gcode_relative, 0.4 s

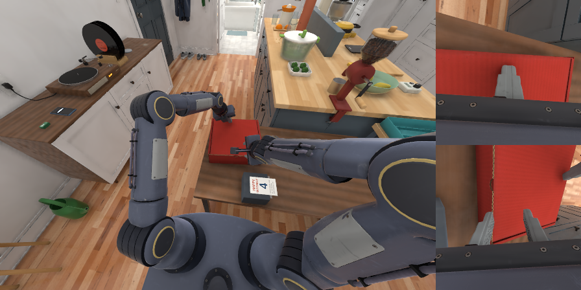R 443 -61 152, 56 17 -81, 77 24 59, 45. L 677 34 101, 38 -35 -85, 5 -92 40, 0. Base. Camera 47 11 688, 60 9 -80, 15 -99 0

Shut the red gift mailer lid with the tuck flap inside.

T1 G91 G1 X-4.4 Y-7.6 Z2.0 A0.5 B-0.5 C2.2 S45.1
T2 G91 G1 X-0.8 Y-0.2 Z5.6 A0.0 B0.0 C0.0 S2.4
